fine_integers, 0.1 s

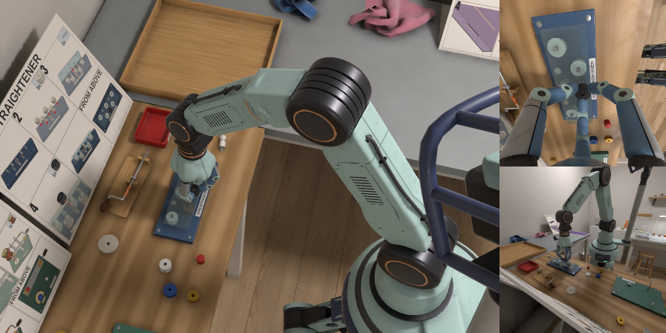R 382 -234 56, 1 -1 -100, -64 77 -1, 18, tips 0 -17 147, 14 9 146, -16 8 147. Base. Camera 327 500 1242, -5 -55 -83, -100 2 4
38250,-23383,5611,-10606,29509,-145,1839,0,-1665,14652,1433,903,14603,-1587,848,14694,0,0,0

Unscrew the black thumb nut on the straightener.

38235,-23300,5731,-10619,29505,-156,387,0,-1268,14454,1004,648,14423,-1009,430,14478,-8,4,0
